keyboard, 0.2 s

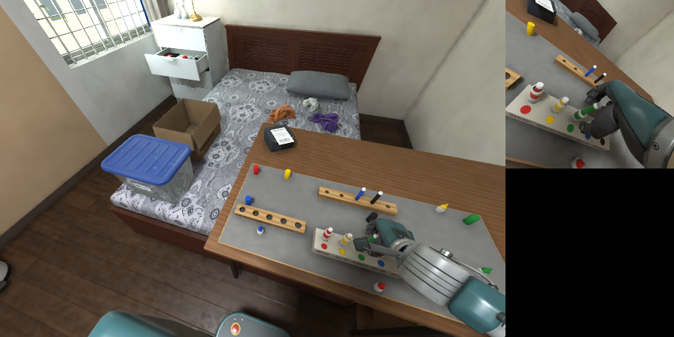R 335 545 201, 5 99 9, 37 -10 92, 40, tips 15 19 124, 23 74 125, 6 75 125, -10 40 66, -21 39 60. Base. Camera 1445, 0 75 66, 100 0 0

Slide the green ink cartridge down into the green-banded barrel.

> r26 s1 x1 index 0 -2 0 middle 0 -2 0
